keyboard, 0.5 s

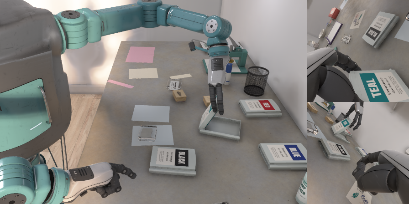R -93 496 388, 30 94 16, 83 -34 45, 0, tips 33 78 95, 29 110 121, 5 40 64. L 201 459 725, 20 98 4, 18 -8 98, 85, tips 15 4 125, 22 -88 126, 3 -103 126. Camera 575, 0 54 84, 100 0 0

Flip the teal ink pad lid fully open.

L> a9 r2 w2 q1 j2 x15
